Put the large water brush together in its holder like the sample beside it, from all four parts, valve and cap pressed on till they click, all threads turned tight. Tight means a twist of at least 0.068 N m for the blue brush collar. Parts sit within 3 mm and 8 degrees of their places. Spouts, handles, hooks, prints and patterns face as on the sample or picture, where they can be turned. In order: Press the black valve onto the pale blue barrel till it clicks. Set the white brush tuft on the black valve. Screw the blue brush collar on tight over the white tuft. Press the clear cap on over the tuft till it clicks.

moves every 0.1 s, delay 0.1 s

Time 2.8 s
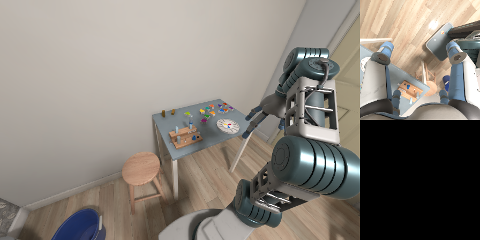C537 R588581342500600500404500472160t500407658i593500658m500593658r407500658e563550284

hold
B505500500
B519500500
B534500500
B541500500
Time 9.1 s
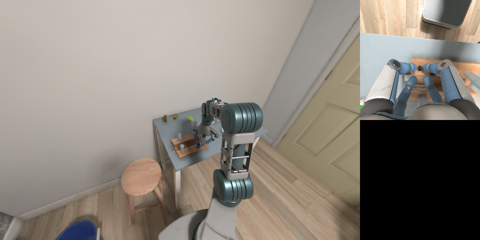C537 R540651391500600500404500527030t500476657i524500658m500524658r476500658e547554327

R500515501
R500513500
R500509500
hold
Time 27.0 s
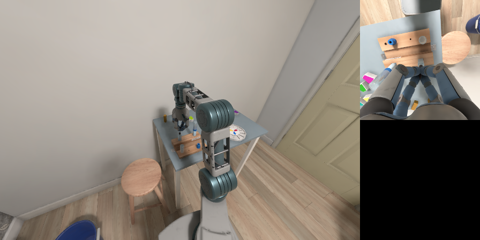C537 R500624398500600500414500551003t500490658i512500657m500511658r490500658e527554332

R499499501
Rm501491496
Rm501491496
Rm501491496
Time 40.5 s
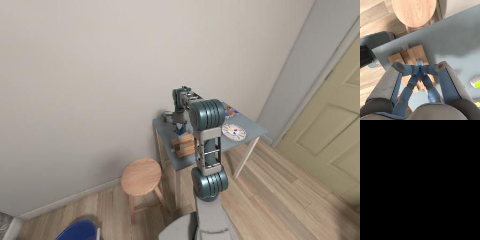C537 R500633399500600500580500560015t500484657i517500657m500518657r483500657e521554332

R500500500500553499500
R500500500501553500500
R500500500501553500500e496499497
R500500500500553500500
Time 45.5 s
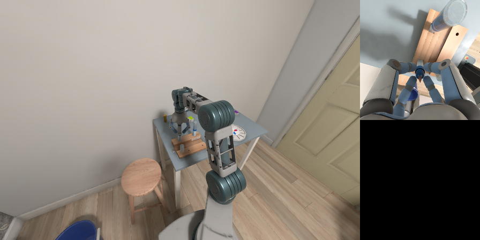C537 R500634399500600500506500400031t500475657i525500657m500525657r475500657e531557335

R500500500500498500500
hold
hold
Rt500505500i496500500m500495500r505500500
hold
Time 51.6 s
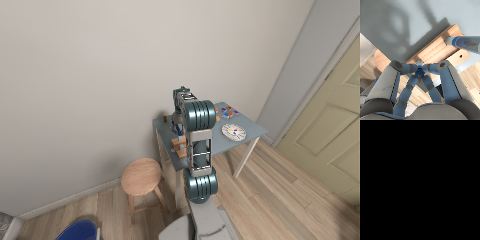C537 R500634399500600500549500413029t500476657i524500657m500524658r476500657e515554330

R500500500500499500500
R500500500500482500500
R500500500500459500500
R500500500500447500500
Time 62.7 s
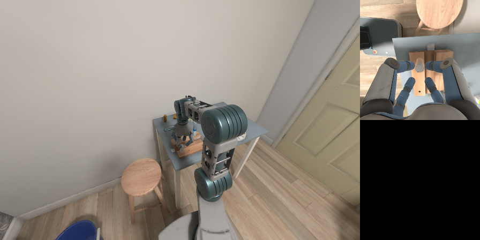C537 R504639378501600500537500593042t500470658i530500658m500531657r469500657e530550315

hold
hold
hold
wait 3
R499506500
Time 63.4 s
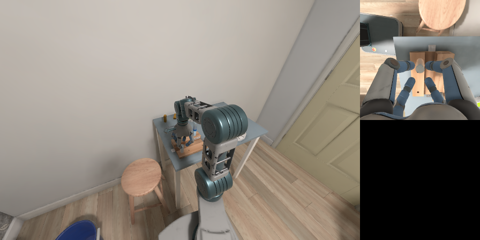C537 R504639378500600500536500593042t500470658i530500658m500531657r469500657e530550315

R499513500
R499522500
R500528500
R500525500
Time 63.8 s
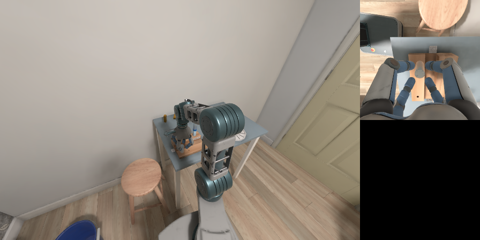C537 R504648378501600500536500593042t500470658i530500658m500531657r469500657e529551319

R500518500
R500509500
hold
hold
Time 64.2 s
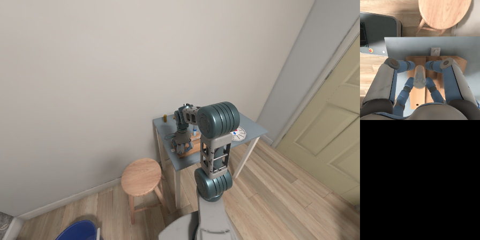C537 R504653378500600500536500593042t500470658i530500658m500531657r469500657e528551321

hold
Rt500506500i495500500m500496500r505500500
hold
Rt500506500i495500500m500496500
Rt500506500i495500500m500496500r505500500
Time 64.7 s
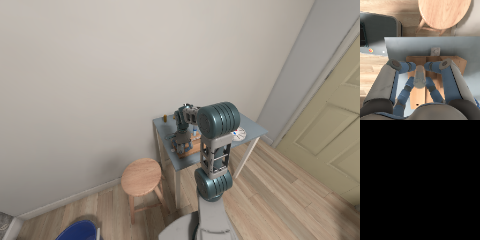C537 R504653378500600500536500593033t500475658i526500658m500527657r474500657e528551321

Rt500506500i495500500m500496500r505500500
Rt500506500i495500500m500496500r505500500
Rt500506500i495500500m500496500r505500500
Rt500506500i495500500m500496500r505500500
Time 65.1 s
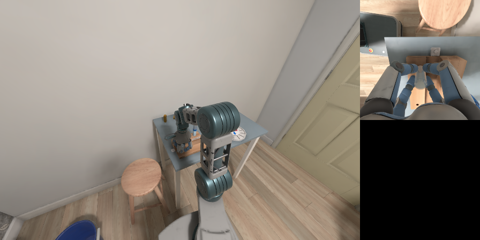C537 R504653378500600500536500593023t500482658i521500658m500524657r478500658e528551321

Rt500502499i498500499m500499499r501500499
Rt500503497i495500497m500495497r505500497
Rt500503497
Rm500495498
hold
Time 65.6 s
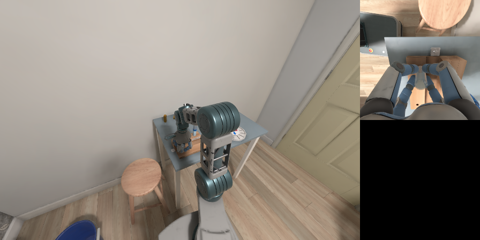C537 R504653378500600500536500593022t500482657i520500657m500523657r479500657e528551321

hold
R500494500
R500487501
R499476506
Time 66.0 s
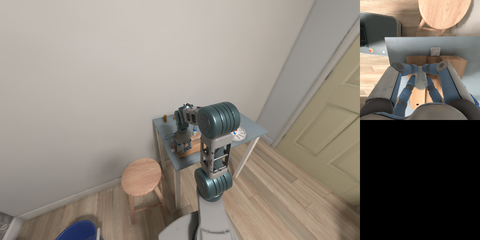C537 R504651378500600500536500593022t500482657i520500657m500523657r479500657e528551320

R498467511
R497460516
R497456519
R496455521
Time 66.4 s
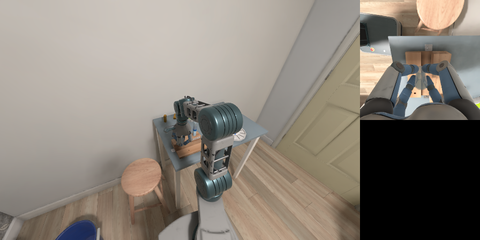C537 R503636384500600500536499593022t500482657i520500657m500523657r479500657e528551319

R496457522
R496465525
R495477527
R496491523
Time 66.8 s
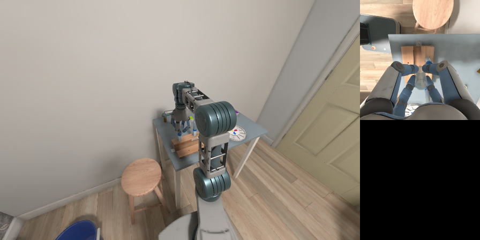C537 R501619394500600500536500593022t500482657i520500657m500523657r479500657e524552327

R497501516
R499503507
R500502502
hold
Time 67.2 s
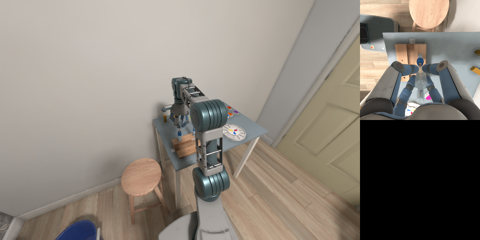C537 R500619399500600500536500593022t500482657i520500657m500523657r479500657e523554331

R500500500
hold
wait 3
R499505499
R498511498
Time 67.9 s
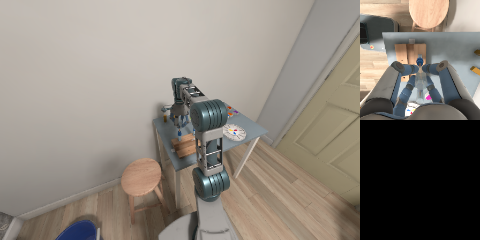C537 R500619399500600500536500593022t500482657i520500657m500523657r479500657e523553330

R497516498
R498518498
R500516499
R501512500
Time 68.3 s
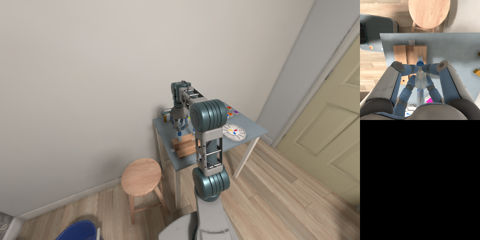C537 R499627398501600500536500593022t500482657i520500657m500523657r479500657e523553330

R500509500
R500510500t500503499i495501498r503501499
hold
hold
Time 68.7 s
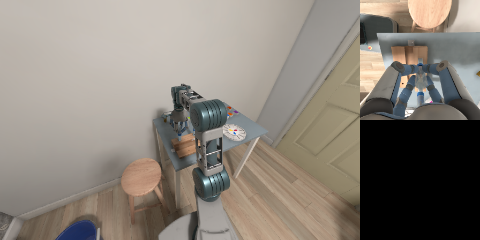C537 R499630398501600500536500593022t500482657i520500657m500523657r479500657e523554331

hold
R500500500
Rt500505498i492501497m500491497r508501497
Rt500514493i479501489m500478489r521501489
R500500500t500523486i466501478m500465478r534501478
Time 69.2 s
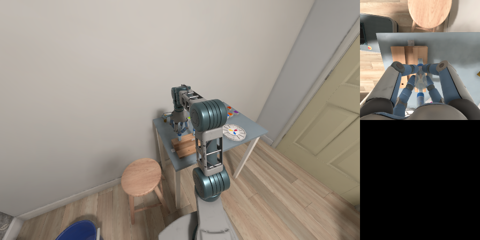C537 R499630398500600500536500593020t500483657i519500657m500522657r480500657e523554331

R500503500t500527482i460501470m500460471r539501471
R500506500i461501471r539501471
R500509500i461501471m500460471r539501472
R500511500t500525484i461501471r538501472
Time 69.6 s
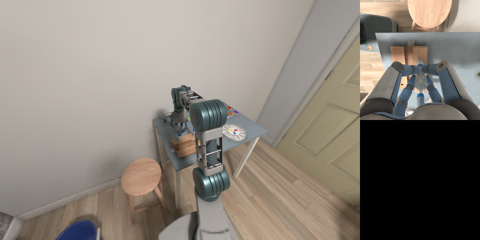C537 R499631399500600501536499593018t500485656i518500656m500522657r481500656e523554331

R500514500i461501471r538501472
R500517500t500526483m500461472
hold
hold
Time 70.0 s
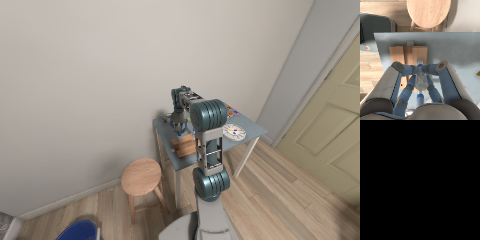C537 R499632399500600502536498593018t500485656i518500656m500522656r481500656e522554332

hold
R500511500
R500505500
R500499500498500500500
R500494500
